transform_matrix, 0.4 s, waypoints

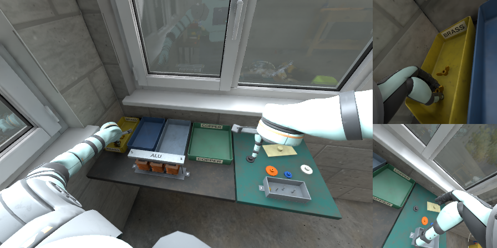R 462 6 303, 0 0 -100, 100 0 0, 81, tips 13 -10 103, 18 89 104, 3 90 105. L 370 668 18, 0 0 -100, -28 -96 0, 7, tips 12 -28 105, 17 -49 105, 4 -48 105. Base. Camera 99 44 682, 62 37 -69, 49 -87 -3
right matrix: 0.001 1.000 0.001 0.462 1.000 -0.001 0.000 0.006 0.000 0.001 -1.000 0.303; gripper: 0.081; thumb: 0.013 -0.010 0.103; index: 0.018 0.089 0.104; middle: 0.003 0.090 0.105
left matrix: 0.959 -0.284 0.003 0.370 -0.284 -0.959 -0.001 0.668 0.003 0.001 -1.000 0.018; gripper: 0.007; thumb: 0.012 -0.028 0.105; index: 0.017 -0.049 0.105; middle: 0.004 -0.048 0.105
base: 0.000 0.000 0.000

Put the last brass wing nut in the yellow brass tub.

right matrix: 0.001 1.000 0.002 0.462 1.000 -0.001 0.000 0.006 0.000 0.002 -1.000 0.303
left matrix: 0.959 -0.284 0.003 0.369 -0.284 -0.959 -0.001 0.668 0.003 0.001 -1.000 0.017; gripper: 0.011; thumb: 0.013 -0.027 0.105; index: 0.017 -0.051 0.104; middle: 0.004 -0.051 0.104
